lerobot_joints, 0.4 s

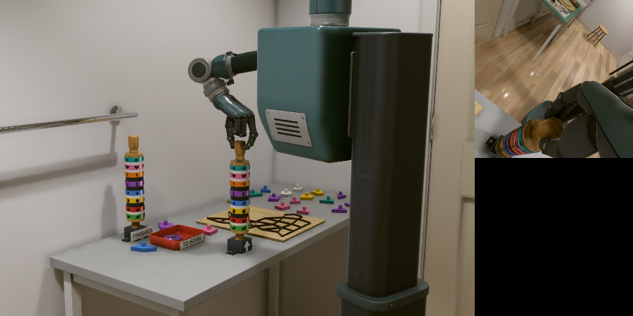R joints 97 25 -108 62 111 -116 -167, 557 -182 300, -1 0 -100, -92 -40 1, 26, tips 15 25 125, 25 64 126, 6 67 125, -10 40 66, -21 39 59. Torso joints 781. Base. Camera -722 771 557, 79 -58 -18, -59 -81 0
{"j1.pos": 96.6, "j2.pos": 24.5, "j3.pos": -108.5, "j4.pos": 61.9, "j5.pos": 110.7, "j6.pos": -115.9, "j7.pos": -167.0, "grip.pos": 27, "thumb_x.pos": 15.1, "thumb_y.pos": 25.0, "thumb_z.pos": 124.8, "index_x.pos": 24.5, "index_y.pos": 63.8, "index_z.pos": 126.0, "middle_x.pos": 6.4, "middle_y.pos": 67.3, "middle_z.pos": 124.7, "ring_x.pos": -9.7, "ring_y.pos": 39.8, "ring_z.pos": 66.0, "little_x.pos": -21.1, "little_y.pos": 38.8, "little_z.pos": 59.4, "t1.pos": 780.6, "forward.pos": 0.0, "left.pos": 0.0, "turn_left.pos": 0.0}

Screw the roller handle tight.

{"j1.pos": 95.1, "j2.pos": 29.9, "j3.pos": -106.0, "j4.pos": 57.1, "j5.pos": 127.2, "j6.pos": -107.9, "j7.pos": -133.4, "grip.pos": 8, "thumb_x.pos": 16.2, "thumb_y.pos": 37.7, "thumb_z.pos": 122.0, "index_x.pos": 23.1, "index_y.pos": 60.0, "index_z.pos": 124.2, "middle_x.pos": 6.0, "middle_y.pos": 60.2, "middle_z.pos": 123.5, "ring_x.pos": -9.7, "ring_y.pos": 39.8, "ring_z.pos": 61.7, "little_x.pos": -20.1, "little_y.pos": 39.3, "little_z.pos": 55.6, "t1.pos": 779.4, "forward.pos": 0.1, "left.pos": 0.0, "turn_left.pos": 0.0}
